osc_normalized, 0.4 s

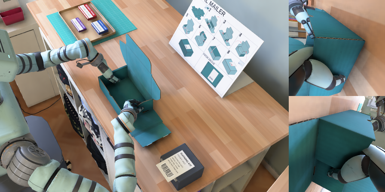R 549 -112 42, 86 6 -51, -7 100 -1, 0, tips 15 35 104, 17 45 105, 4 43 105. L 537 100 23, 54 5 -84, -5 100 3, 4, tips 12 -33 103, 18 -49 105, 3 -50 105. Base. Camera 144 -811 1108, 32 54 -78, 86 -51 0

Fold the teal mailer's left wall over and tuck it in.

[0.007, 0.045, -0.003, -0.009, 0.001, 0.000, 1.00, 0.000, 0.000, 0.000, 0.000, 0.000, 0.000, 0.000, 0.000, 0.000, 0.007, 0.044, -0.012, -0.008, 0.001, 0.000, 1.00, 0.000, 0.000, 0.000, 0.000, 0.000, 0.000, 0.000, 0.000, 0.000, -0.003, 0.517, 0.005]
